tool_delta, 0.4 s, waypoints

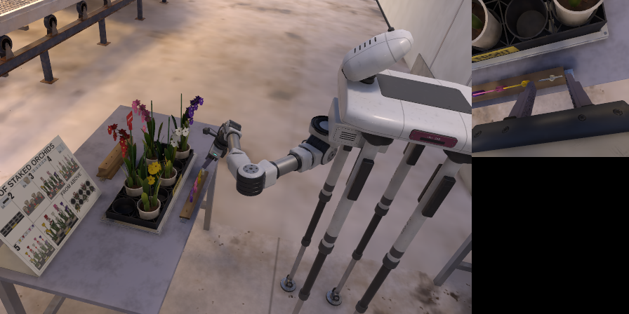R -3 1022 1274, -41 91 8, 19 0 98, 52. Base. Camera 1107, 8 61 79, 99 -13 0

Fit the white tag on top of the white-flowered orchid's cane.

R500500528500500500493 B500500500
